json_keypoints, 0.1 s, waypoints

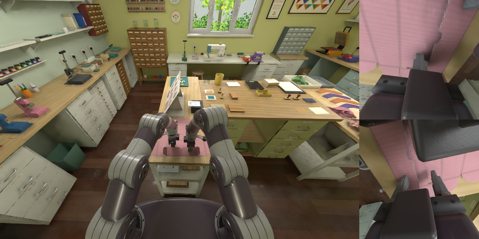R 508 -73 30, 12 0 -99, 99 -1 12, 61. L 527 49 15, 1 0 -100, -100 2 -1, 0. Base. Camera 20 -1 769, 72 0 -70, 0 -100 0
{"right": {"points": [493.3, -73.1, 149.5, 468.3, -72.6, 25.4, 548.3, -73.3, 35.5]}, "left": {"points": [526.2, 48.3, 134.8, 517.0, 48.7, 14.8, 537.0, 48.3, 14.9]}, "base": [0.0, 0.0, 0.000]}

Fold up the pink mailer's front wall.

{"right": {"points": [492.6, -72.6, 140.1, 470.4, -71.4, 15.5, 549.8, -72.8, 27.2]}, "left": {"points": [525.4, 50.0, 125.4, 514.1, 49.8, 5.5, 534.4, 49.6, 5.4]}, "base": [0.3, 0.3, -0.001]}
